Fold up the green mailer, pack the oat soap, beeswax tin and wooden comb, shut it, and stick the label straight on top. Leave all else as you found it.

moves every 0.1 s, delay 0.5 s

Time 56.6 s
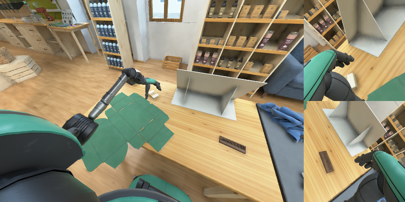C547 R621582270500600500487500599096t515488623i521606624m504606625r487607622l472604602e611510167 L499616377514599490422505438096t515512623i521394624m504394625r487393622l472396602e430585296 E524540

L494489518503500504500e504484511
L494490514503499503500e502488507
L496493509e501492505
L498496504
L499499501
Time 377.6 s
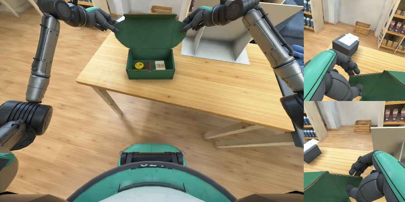C564 R539568379432571517525501597021t515530623i523566625m507567625r490540566l479539559e605558274 L461569378567571521530500405022t515471624i523434625m506434625r490460565l479461559e411572271 E500550

Rt501508498i500497499m500496499r500500498l500500499 Lt499503501i500500501m500500501r500500501l500500501
Rt500501500i500497500m500496500r500500501l500500501 Lt499500500i499500500
Rt500505499i500498500m500498500r500500499l501500500 Lt500493499i499503500m500504499r500500499l500500499
Rt499496501i500502501m500501501r500500501l500500501 Lt500501501i500501500m500501500r500500501l501500500
Rt499500500i500501500m499500500 Lt501494498i500504499m500504498r500500499l501500499
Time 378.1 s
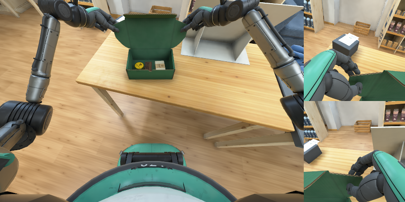C564 R539568379432571517525501597016t515532624i523563625m506564624r490540565l479539559e605558274 L461569378567571521530500405016t516467623i524437625m506436625r490460565l479461559e411572271 E500550

Rt501507498i499496499m500496499r500500498l500500498 Lt500504502i501500501m500500501r500500501l500500501
Rt500499500i500499500m500500501r500500501l501500500 Lt500497500i500501500m500502500
Rt501505498i500497499m500498499r500500499l501500499 Lt501492498i499504499m500504499r500500497l500500498
Rt499497502i501499501m500499501r500500502l500500501 Lt500499500i500503500m500503500r500500501l500500501
Rt500501500i500499500m500498499r499500500 Lt500497499i500502500m500502500r499500500l501500500
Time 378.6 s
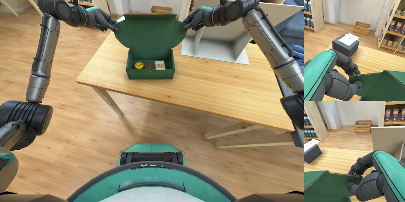C564 R539568379432571517525501597009t515537623i523561625m506561624r490540565l479539559e605558274 L461569378567571521530500405009t515463623i523439625m506439624r490460565l479461559e411572271 E500550

Rt501508498i499496499m500495498r500501498l500501499 Lt501491497i500504499m500505498r500499499l500499499
Rt500498500i500501500m500501500r500500501l500500501 Lt502482493i499508497m499508496r500500497l501500497
Rt500504499i500498500m500497500r500500499l501500500 Lt501485494i499506497m499507496r500500497l501500497
Rt501511496i499495498m499493497r500500498l500500498 Lt501488495i499505498r500500497l501500498
Rt502518493i499491497m499490496l501500497 Lt501490496m500507497r500500497l500500498
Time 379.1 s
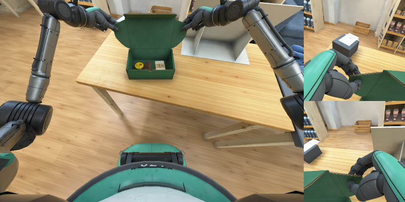C564 R539568379432571517525501597006t515538623i524559625m506559625r490540565l479539559e605558274 L461569378567571521530500405004t516461623i523443625m506442625r490460565l479461559e411572271 E500550

Rr500500497 Lt502488496m500508497l500500498
Ri499494498m500491496r500500497l501501498 Lt502486494i499507498m500509496r500500497l500500498
Rl500500498 Lt502485494l500499498
Ri499493498m500490496r500500497l500500498 Lt502484493i499508497m499510495r500499497l500499498
Rt502515494r500500497l500500498 Ll500499498
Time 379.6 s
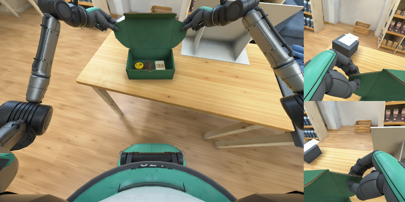C564 R539568379432571517525501597001t516541622i523556624m506557625r490540564l479539559e605558274 L461569378567571521530500405000t515458622i523445624m506443624r490460562l479461556e411572271 E500550

hold
Rt502517493i498493497m499490495r500501498l500501498 Lr499499499l500499499
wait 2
R499499496500506500500r499501499l500501499 L501500496499494500500r500498499
R498499492500513500500 L502500493499488500500
R498499490500516500500 L502500490500485500500
R497499490500517500500m499489495r500501499e502503497 L503500490500485500500
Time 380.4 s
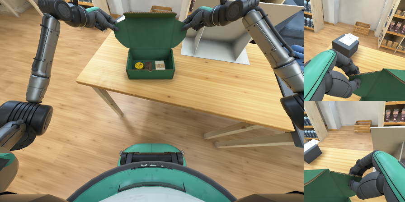C564 R539568379432571517525501597000t516542622i523554624m507556625r490541558l479540553e605558274 L461569378567571521530500405000t516458622i524446624m506443624r490459557l478459552e411572271 E500550

R497500490500517500500 L503500491500485500500
R497499490500516500500 L504501491500485500500
R494499490500516500500 L506501490499484500500
R492499489499517500500 L508501489499483500500
R490500488499518501500 L510501489499482500500
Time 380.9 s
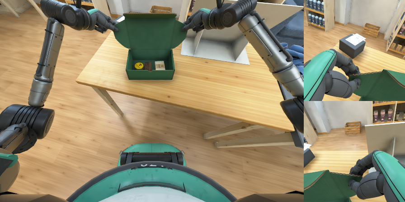C564 R538568377435571528540500592000t515542622i523554624m507557625r490542557l478542552e605559273 L461569375563571531545500410000t515458622i524446624m506443624r490457556l478458551e411574269 E500550

R488500488500517501500t504516494m499486493r500501499 L512501488500483500500e515506504
R486501488502516501500 L514502488501484500500e515506503
R484502488503514500500 L515503489503486500500
R483503488503514500500 L517504489503487499500t503485494i497509496
R483503488504513501500 L516505489503487499500
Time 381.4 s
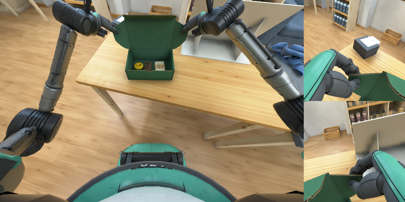C564 R537568372448571547568500574000t514543622i523554624m507558626r490542556l478542551e602563274 L463568371550571549570500429000t515457622i524446624m506442625r490457556l478458551e417579267 E500550

R484505488506511501500t502516493i499490497m498490495 L516507489505489499500
R485507487508508501500e489509500 L515510489508491500500i498511496m500507497
R485508487509507501500e491509498 L515512488509493500500
R486510487510506501500i498488495m498492496e491510496 L514513489510494500500t501484493m500505498
R489513487513504501500e497512491 L511516488512496500500
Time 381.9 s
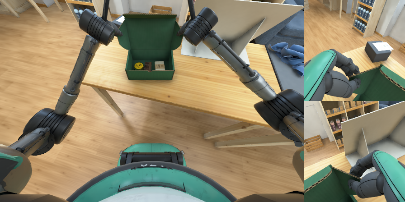C564 R532568366462568563584497553000t516542623i523556624m508554624r490543556l478542551e593568277 L468569365536567564586502449000t516457622i523444624m506445623r490457556l478458551e425583268 E500550

R491517485515501501500t499518492i497489496m499493497 L507520487515499500500
R493519484516499500500 L505523486516501500500t499484493i499513495m500504499
R494521485517498500500t498518492i497487495m500495497 L504523487516502500500e484507474
R495522487517498500500 L504524488516501501500t497483493i499512496m500503499e486504477
R496524489517498500500 L503525490517501501500e488503480
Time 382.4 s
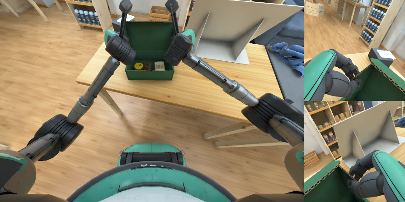C564 R528571361471557577591492541000t519542623i524557625m506553624r490543556l478542551e590572276 L473571360527556578592509462000t518458623i522443625m506446623r490457556l478458551e428587264 E500550

R497524490516498500500t497517492i498488496 L503526491517502501500
R497524491515498500500 L502525492515502501500
R497517494510498500500 L503517495509502501500
Rt497517492i498486495 Lt495484492i497513495
hold
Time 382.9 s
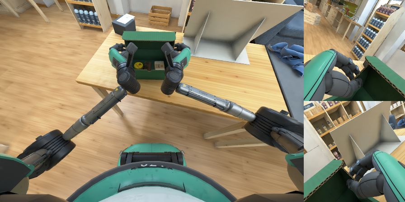C564 R527578354471531591591481536000t519542623i524558625m505554624r490543556l478542551e593577268 L474579353525531592593519468000t519458623i524442625m506447623r490457556l478458551e422591251 E500550

Ri498488495
Lm500502500
hold
Rt498509497i499494499m500497499
R498502501t501500500i500500501m500499500
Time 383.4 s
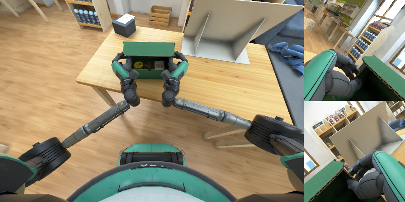C564 R527584351471513595591475532000t518542623i524558625m505554624r490543556l478542551e593581263 L474585350526514596592525471000t519458623i524442625m506447623r490457556l478458551e419592245 E500550

R499502500t500499500i500501500m500501500
Rt500498500i500501500m500502500 Lt495483492i498514494
R501500495t499500500i500498499m500500499 Li498515494m500502499
R502499485t499500500i500498500m500501500
R504499477t499494500i500502499m500505500r500499501l500500501e510498492
R504498475t498489500i499505499m500509501r500498504e511497492
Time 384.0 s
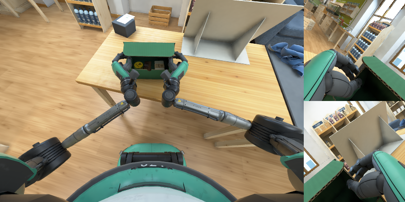C564 R527584350470513595591475532001t518541624i524560626m505555624r490543556l478542551e593581263 L474585350526514596592525471000t518458623i523442625m506446624r490457556l478458551e419592245 E500550

R509496480497498497500t498491500i499502498m500505501 Lt495484493
R517494487492494493500t498491501i499506499m501507501l501498503
R525491494488491491500i500503500r500499505l500499503
R526488498486489490500t499494500i500504500m501507500r500499505l501498506
R522484504486489489500t499496499i500503500m500505500 L500502501500500501500
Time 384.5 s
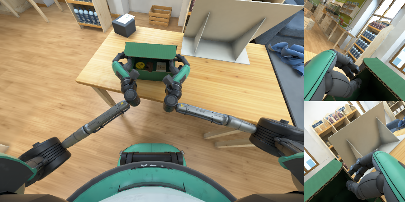C564 R528584344470514594591475533008t518538624i525564626m505558624r490542556l478542552e596580261 L474585350527514595592525470000t517458623i525443625m506446624r490457556l478458551e419592245 E500550

R515479511486489488500t498499499i500503500m500506500r500500502l501499504 Lt495482492m500500499
R508475517486489489500t499497500i500504501r500500502
R504473521486489489500t500496500i500504500m500505500e512468510
R502472522486490489500t500495500i500505500m500505500
R502473522486490489500i500504500m500505500
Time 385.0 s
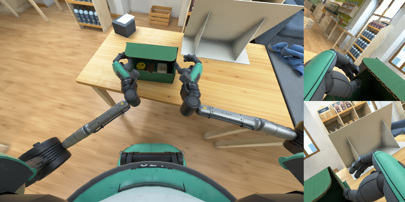C564 R538580339460536584581470551032t516523624i524570625m506569625r490540564l479539558e614567254 L475585350527514595592525470000t517459623i524444625m506447624r490457556l478458551e419592245 E500550

R499476520486489490500t500496500i500504500m500504500
R494479518486489490500t500496500i500504500m500504500 Lm500500501
R487483515486489489500t500496500i500505500m500504500
R481488513485489489500t500496500i500505500m500504500
R477491511485489489500t500496500i500504500m500504500 Lt497483492i497511495m499506496
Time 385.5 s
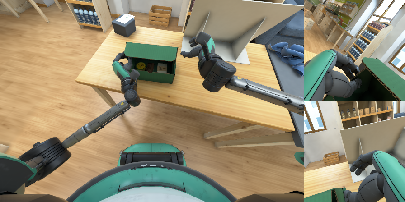C564 R540569347456560567566471570043t515518624i524576625m506576625r490540566l479539559e619554257 L475585350527514595592525470000t517459623i524444625m506446623r490457556l478458551e419592245 E500550

R475493510486489489500t500495500i500504500m500504500
R475494509486489489500i500503500m500504500e474488532 Lt496483492i497512495m499504497
R475494509486490489500t500495500i500504500m500505500e472486531
R474496506486490489500i500504500
R473501503486489490500t500495500i500505500m500505500
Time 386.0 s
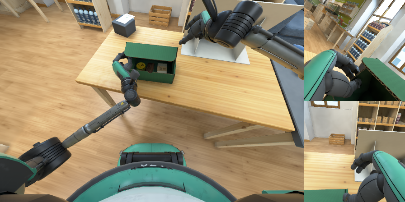C564 R535561354458581541546480587055t515512624i524582625m506582625r490540566l479539559e616547268 L475585350527514595592525470000t517459623i524444625m506446624r490457556l478458551e419592245 E500550

R472506500487489490500
R472510497487489489500t500495500i500505500m500505500 Li497513495m500503499
R471514494486490489500
R470514493486490489500t500495500i500505500m500505500
R470515493487490490500
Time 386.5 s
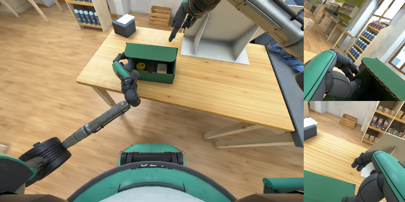C564 R522560357470595512526496596067t515506624i524588625m506588625r490540566l479539559e602542284 L475585350527513595592526470000t516459623i524444624m505448623r490457556l478458551e419592245 E500550

R470515494487489490500t500494500i500505500m500505500
R476513495489491492500
R487506497 Lt495483492m500502499
hold
hold
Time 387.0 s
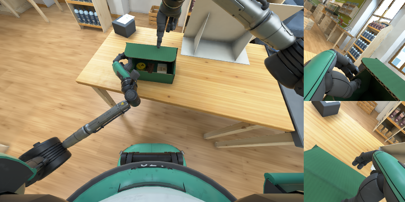C564 R509566354489598484509517598080t515499624i524595625m506595625r490540566l479539559e585539294 L475585350527513595592526470000t516459623i523444625m505448623r490457556l478458551e420592245 E500550

R501500500500500500500
hold
R500501500500501499500t501501500i500499500m500499500
R502505496503504500500
R503510491506507500500t500502500i500498500m500498500e512504497
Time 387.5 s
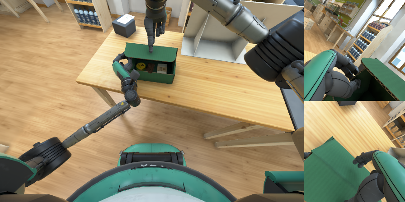C564 R501569351500596472501528596089t514494624i524599625m506599625r490540566l479539559e572537298 L475585350527513595592526470000t516459623i523444625m505447623r490457556l478458551e420592245 E500550

R504514488508509500500t500505501i500497500m500497500
R504514489507509499500t500511501i500495501m500495500r500500498l500500498 Lt496487495i499510496m500501500
R503510492504506499500t500501500i499500500m500500501r500500501l500500501 L499502501t499495499i500503499
Ri500501500m500501500r500500501l500500501 L498501501t500501500i500499500m500499500
Rt500496499l500500501 L498500501i500498500m500498500
R500503499499500500500m499499500 L497500499t500498499i499500500m500500499
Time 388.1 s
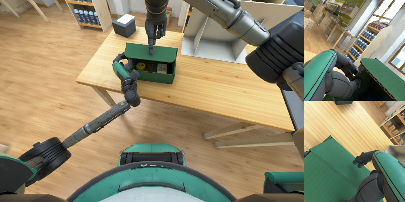C564 R502571350499597476506524597087t515495624i524598625m506598625r490540566l479539559e575538297 L475585350527513595592525470000t516459623i523444625m505447623r490457556l478458551e420592245 E500550

Ri499499500 L495500492t500498499i500499500m500499500
L493499484t500500499i500497500m500497500
Rm499498500 L492498478t499507499i501492500m500491501r500501502l500501502
L490497478t499503499i501497500m500495501r500500503l500501504
Rt499502501 L482492482t499507500i501495501m500492502r500500504l500501503e478491487
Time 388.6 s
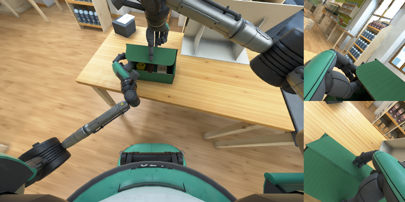C564 R503575347498599484515517598085t515497624i524598625m507598625r490540566l479539560e578540296 L474586350527514595592526470002t516462624i523443625m505447623r490457556l478458551e419592245 E500550

Ri500498501 L473486487i500497501r500501504e471485489
Rm500498501 L464480491t500504501m501495501r500500504l500500502e464478489
Rt500503501 L462479493i500498500r500503504
L474484496r500502504
R500501500t500504501m500497500r500500499 L489494499500500500500r500502503l501500502
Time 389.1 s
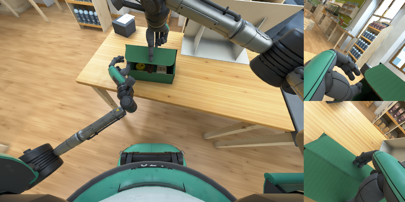C564 R503575347497599483515517597087t515495624i523597625m506598625r490540566l479539560e578540296 L471585342527514595592526470014t515468623i523438625m505440624r490458558l478459553e414591239 E500550

Rt500508501i500497501m500495500r500500498l500500498 Lr500500502
Rr500500497
Rt500507501i500497500r500500497l501500497 Ll500500501
Rt500504500i500497500l501501498 Ll500501501
Rm500496500r500501498
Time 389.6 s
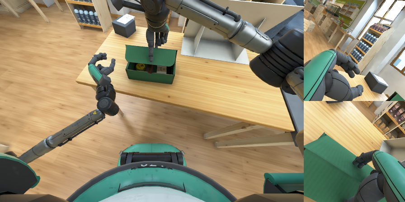C564 R503575347498599483515517597086t515496625i524597626m506598626r490540566l479539560e578540296 L455577337527514595592526470023t515472624i524435625m506435625r490460564l478460556e399582234 E500550

Rl500501499
R500502499501500500500 Ll501501501
R499503499505500499500m500496500
R499504499507500499500t500505500i500496500m500495500
R499504499508499498500
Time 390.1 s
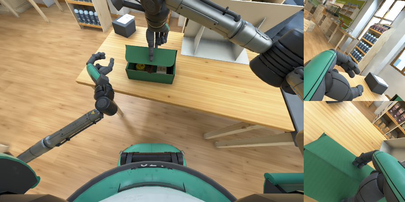C564 R503575347498599483515517597081t515500625i524596626m506596625r490541562l479540556e578540296 L455577337527514595592526470023t515472624i524434625m506435625r490460566l478461559e399582233 E500550

R499505499509499498500t501505501i500496500m500496500r500500501l500500501
R499507499511499498500t501506500i500496500m500495500
R500508500512500499500i500496500
R500509500513500499500t501506500i500498500
R500508499512500498500t501507500i500497500m500497500
R499508499510500498500t501507500i500497500m500496500 L500500500
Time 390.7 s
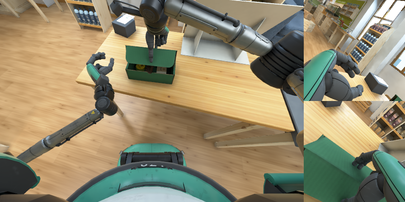C564 R503576347499600492515508599077t515501625i524593626m506593625r490541562l479540556e579541296 L455577338527514595592526470023t515472624i524434625m506435625r490460566l479461560e399582234 E500550

R500508499508500498500i500497500
R500508499508500499500t501507500i500496500m500496500
R500506499506500499500t500507500
R500504500i500496500m500496500e501499500
Rt500508500
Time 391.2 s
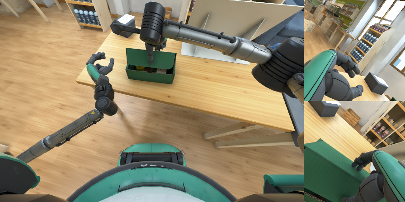C564 R503580347502599513514487598067t515506624i524588626m506588625r490541563l479540557e581544295 L455577338527514595592526470023t515472624i524434625m506435625r490460566l479461560e399582234 E500550

hold
hold
hold
R500504501502500500500m500496500
R500506500505500500500
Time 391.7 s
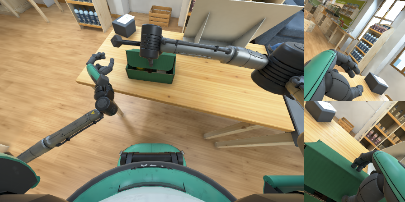C564 R503582347504597522514477596063t515508624i524586626m506586625r490541562l479540557e582545294 L455577337527514595592526470023t515472624i524434625m506435625r490460566l479461560e399582234 E500550

R500508500506501499500
R500509500506501499500t500508500i500497500
R500509499505500499500
R500509498504500499500l500500499
R500509497504500499500r500500499
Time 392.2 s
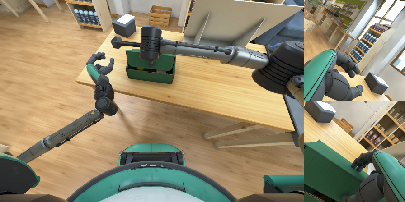C564 R503583347504597526514474596061t515508624i524585626m506584625r490541562l479540557e582545294 L455577337527514595592526470023t515472624i524434625m506435625r490460566l479461560e399582234 E500550

R500509497503500500500m500496500
R500507498501500500500l501500499
Rr500501498
Rl500500498
hold
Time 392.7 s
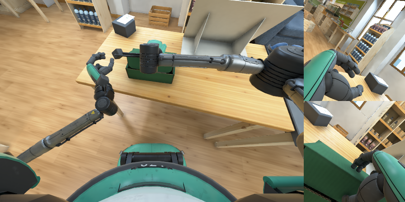C564 R503585347505594534514466593060t515509625i524584626m506584625r490541562l478540556e582546294 L455577338527514595592526470023t515472624i524434625m506435625r490460566l479461560e399582234 E500550

Rr499500498
R500502500497500500500t500503500i500499500m500498500r500500499
R500501498493500501500t500499500i500500501m500499500r500500501l501500501
R500500496489500501500i500501500m500501500
R500499495488500502500t500499500i500501500m500501500
R499500494487500502500t500498500e500496502
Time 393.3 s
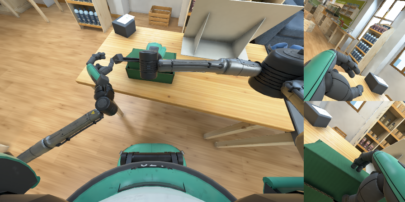C564 R503587346505593537514463592060t515510625i524584626m506585625r490542560l478540554e582548293 L455577337527514595592526470023t515472624i524434625m506435625r490460566l479461560e399582234 E500550

R499500494488500502500t500497500i500501500m499500500
R499501494490500501500t500492500i500506500m500505500r500499501l500500501
R499505494i499507500r500500502l500500502
R499509494m500503500l500500503
R499510495i499503500r500500502l500500502
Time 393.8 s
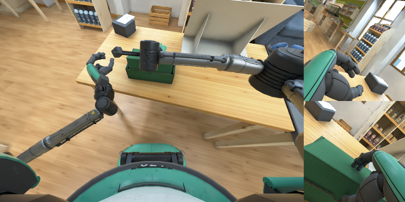C564 R503586344504597525515475596065t515508625i524588626m507590626r490542561l479540555e582547293 L455577337527514595592526470023t515472624i524434625m506435625r490460566l479461560e399582233 E500550

R499511495i500501499r500500502l500500502
R499513495m500497500
R499515496i500499499r500500502
R499515496i500498500m500494500l500499501
R499512497m500493501r500499501
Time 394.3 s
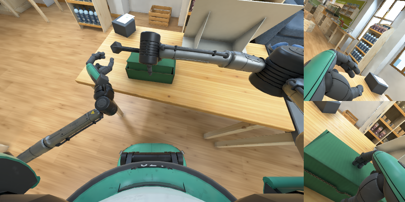C564 R502588340502599515515485598081t515500625i523596626m506597625r490542563l479540557e582547294 L455577337527514595592526470023t515472624i524434625m506435625r490460566l479461560e399582234 E500550

Ri500498501m499493501r500499501
R500503499m500493501
hold
Rm500492501
R500501499m500491501 L500499500500501501500
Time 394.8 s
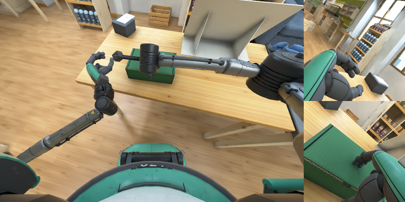C564 R502594338503599514515485598081t515500625i523595625m506597625r490541565l478539559e582550293 L455577337527514595592526470023t515472624i524434625m506435625r490460566l479461560e399582233 E500550

R500489499 L501497500498505506500
R502475500498499500500t500501500i500498500m500494501e502487503 L501495499496509512500
R509466503499498500500i501500500m500500499e510482501 L501492499494511515500
R519469504498496500500t501509500i500496500m500498499r500500499l501500499 L502492499494511516500
R534478507497493500500t500501500i500499500r499500500l501500500 L503492499494511516500
R547485510496491500500t500505500i500493500m500493500 L503492499494512516500
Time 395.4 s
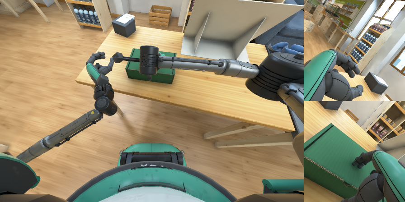C564 R502593338503599515515485598079t515500625i523594626m506595625r490540566l478539559e581550292 L455576337528515595591527469023t515472624i524434625m506435625r490460566l479461560e399581233 E500550

R554488511495490500500t500507500i500489500m500489501r500500501l500500501 L502492500494512516500
R555488511495489500500t500510500i500489500m500488501e547486469 L502492500494512515500
R554488511495489500500t500510500i500489500m500488500e542485467 L503492499495512515500
R554488511496489500500t500510500i500488500m500487500e536486467 L503493499494512516500
R554488511496489500500t500509500i500488500m500487500e530489468 L503492499494511516500
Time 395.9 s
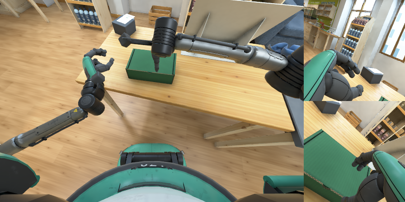C564 R512581340502599511508489599070t515505625i524591626m506588625r490540565l479539559e589544291 L457574337539533586574544450023t515472624i524434625m506435625r490460566l479461560e389571234 E500550

R551490510496490500500t500510500i500487500m500487500e524490472 L503493500494511516500
R533493507497494500500t500511500i500487500m500494500 L503492500494511515500
R514497503t500512499i500494499m500494499 L503492500494512515500
R501499500t500512499i500494499 L503492499494512515500
Rt501509497i499494498m500492497r500500499l500500499 L503493500495512516500
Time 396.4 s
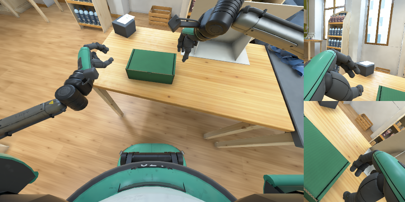C564 R538575346500600504489497599039t515517625i524573626m506570626r490540566l479539560e612538276 L458572336544553573548555432023t515472624i524434625m506435625r490460566l479461560e380555235 E500550

Rt499500500i500499500m500499500r499500500l500500499 L504493499495512516500
Rt500501500l501500500 L504494500494511516500
Rt501511497i499496499m500496499r500500499l500500499 L504494499494511515500
Rt500499501i500500501m500501501r501500500l500500501 L505494499494512515500
Rt500502500i500499500m500499500 L504494499494512516500
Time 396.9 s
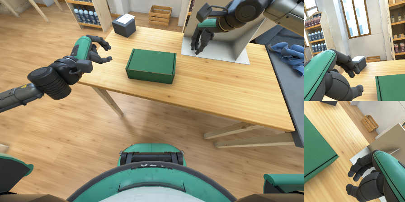C564 R550572348500600500482500598010t515534624i524560625m506558625r490540566l479539560e618535268 L460569335540571558518556419023t515472624i524434625m506435625r490460566l479461560e377542236 E500550

Rt501509497i499496498m500496498r500500498l500500499 L505494498494512516500
Rt500499501i500501500m500502500r499500500l501500500 L506495498494512516500
L505496498495512514500m500499500
Rl500500501 L504496498498513507500
Ri501501501r500500501 L503497497502515498500t500501500i500499500
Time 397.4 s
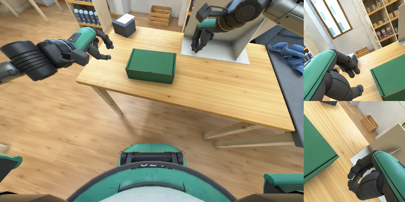C564 R550572348500600500482500598001t516539623i523556625m506555625r490540566l479539559e618535268 L461566335529585543486548414023t515472624i524434625m506435625r490460566l479461560e377539239 E500550

L502497496505516492500
Rt500499500 L502498496506516490500
L501498496505516489500
L501499497505515489500t500501500i500499500m500499500
L501498498505514490500
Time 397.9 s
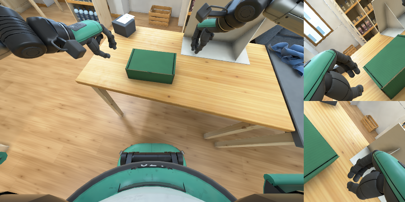C564 R550572348500600500482500598005t515537624i523558625m506557625r490540566l479539560e618535268 L463565333519593532459537417023t515472624i524434625m506434625r490460566l479461560e378540245 E500550

L502499498505514490500
L502499498505514490500e502515500
L503500498506515490500
L504499497506517489500m500499500
L504498497506517488500
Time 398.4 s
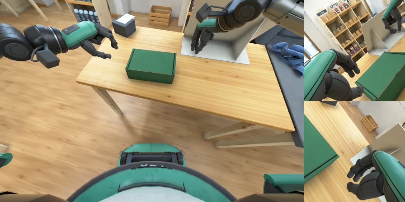C564 R550572348500600500482500598006t515536624i524558626m506558625r490540566l478539560e618535268 L465563332543585532446552434025t515473624i524433625m506433625r490460566l479461560e376534238 E500550

L504499496506517488500t500501500i500499500e516549507
L504500496506517489500e523554509
L503501497506516489500e527551511
L503500497506516489500t500501500e529543515
L504501497505516490500i500499500m500499500
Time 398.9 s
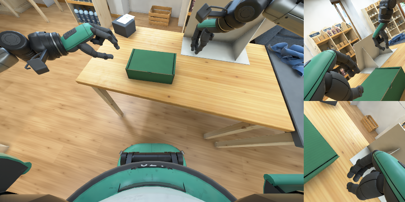C564 R550573348500600500482500598006t515536624i524558626m506558625r490540566l478539560e618535268 L467563330564572525442567454026t515474624i524433625m506432625r490460566l479461560e377543238 E500550

L505500498505517490500
L505500498505517490500t500501500e529523522
L505500497505517489500e534524522
L505500497506516489500i500499500m500499500
L505500498506516489500
